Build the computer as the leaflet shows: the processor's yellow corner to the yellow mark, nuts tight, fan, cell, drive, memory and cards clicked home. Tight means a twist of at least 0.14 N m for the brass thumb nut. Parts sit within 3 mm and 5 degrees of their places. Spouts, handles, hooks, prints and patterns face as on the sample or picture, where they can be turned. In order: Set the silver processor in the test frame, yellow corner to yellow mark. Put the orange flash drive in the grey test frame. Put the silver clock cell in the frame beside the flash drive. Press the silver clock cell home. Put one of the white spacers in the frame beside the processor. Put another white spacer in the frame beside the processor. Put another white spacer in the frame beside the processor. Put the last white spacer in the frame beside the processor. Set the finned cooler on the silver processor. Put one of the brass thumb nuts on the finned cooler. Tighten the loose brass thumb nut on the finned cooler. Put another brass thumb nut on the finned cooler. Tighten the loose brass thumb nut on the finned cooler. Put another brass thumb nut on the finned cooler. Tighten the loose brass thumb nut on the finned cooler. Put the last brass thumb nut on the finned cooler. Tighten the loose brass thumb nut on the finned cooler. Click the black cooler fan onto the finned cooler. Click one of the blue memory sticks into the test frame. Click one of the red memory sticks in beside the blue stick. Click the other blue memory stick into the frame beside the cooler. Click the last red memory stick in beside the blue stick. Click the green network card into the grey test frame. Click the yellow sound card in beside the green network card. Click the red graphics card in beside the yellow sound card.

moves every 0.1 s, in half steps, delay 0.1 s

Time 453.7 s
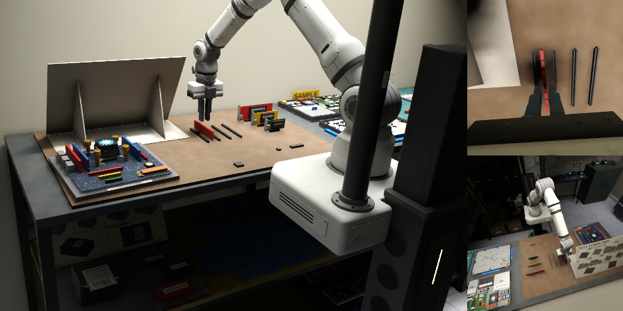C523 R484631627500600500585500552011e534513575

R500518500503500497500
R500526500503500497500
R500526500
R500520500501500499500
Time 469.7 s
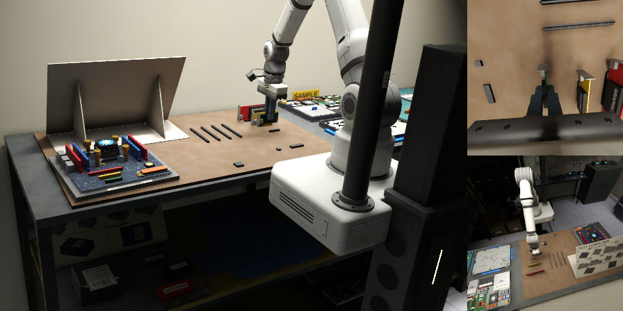C523 R537629634499600503449497586007e563500578

R417494405
R417494405497498500500
R418494406
R417492408
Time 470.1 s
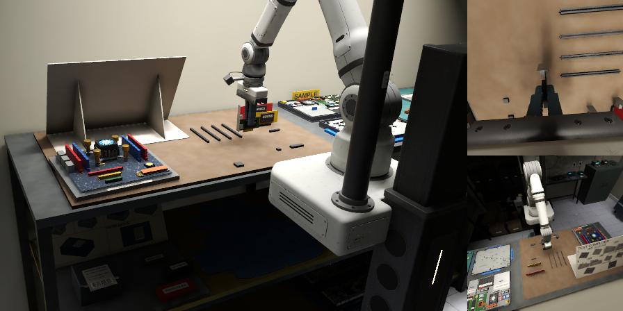C523 R519628614500600502448498586007e554496567

R416494406
R417494405499498501500
R417494405
R417492405
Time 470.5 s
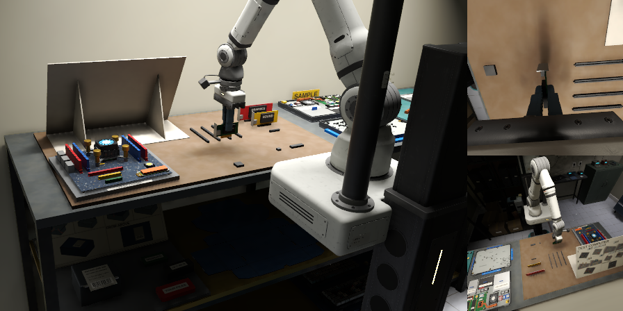C523 R501627594499600502448498585007e546494557

R416492406497498500500
R416492406
R416494406
R416494406
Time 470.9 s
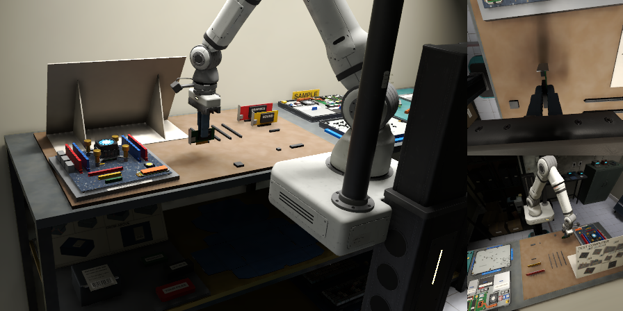C523 R483625574500600501447499585007e538494546

R416494406
R416494406497498500500
R416492406
R416492406
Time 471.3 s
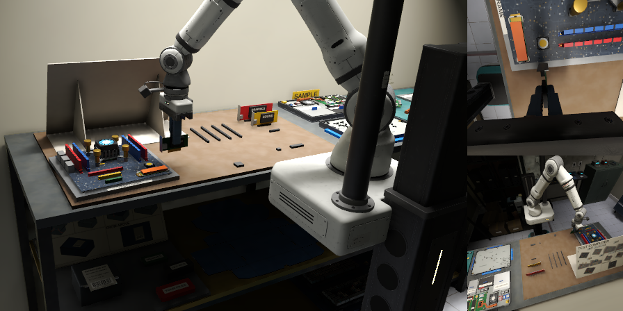C523 R465624554500600501446500584007e529497536

R416492406
R417494408
R418494409499498501500
R423494413
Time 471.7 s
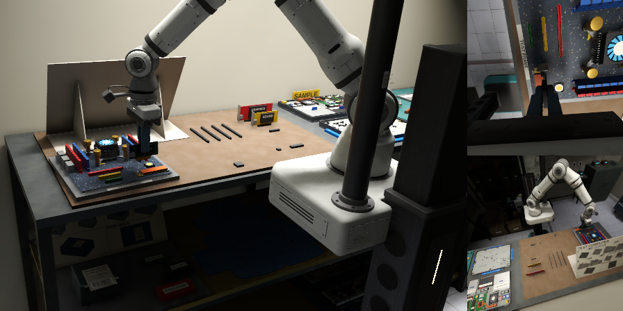C523 R447623533500600500446500584007e520503527

R436498429
R453506448499500499500
R473516471
R489522486
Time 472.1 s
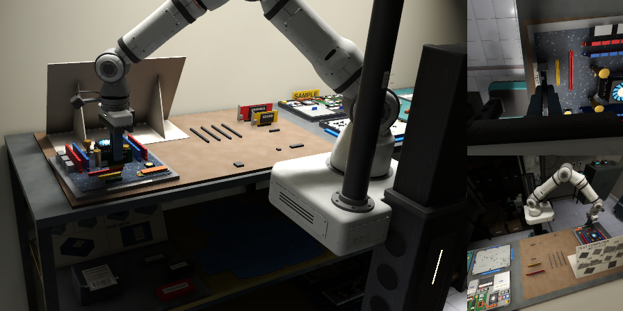C523 R435623520501600500445501584007e512510520

R499520496
R500514500
hold
hold
